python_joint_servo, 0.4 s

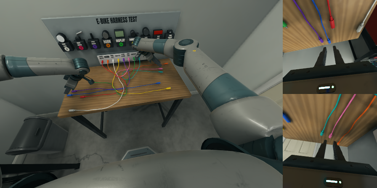R joints 86 10 -103 49 -119 105 -53, 781 -283 62, 1 -70 -71, 100 2 0, 28. L joints 97 40 -117 105 66 -105 150, 605 410 63, 7 70 -71, -99 10 0, 28. Torso joints 694. Base. Camera 130 -12 560, 58 -10 -81, -17 -99 0
right.servo_j([1.502, 0.175, -1.803, 0.856, -2.076, 1.830, -0.920])
right.gripper.move(0.028)
left.servo_j([1.687, 0.696, -2.048, 1.834, 1.155, -1.837, 2.621])
left.gripper.move(0.028)
torso.move(0.694)
base.move(0.000, 0.000, 0.000)

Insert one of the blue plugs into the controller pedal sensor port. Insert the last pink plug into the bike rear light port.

right.servo_j([1.468, 0.181, -1.815, 0.835, -2.089, 1.790, -0.920])
left.servo_j([1.644, 0.692, -2.066, 1.805, 1.116, -1.805, 2.627])
torso.move(0.699)
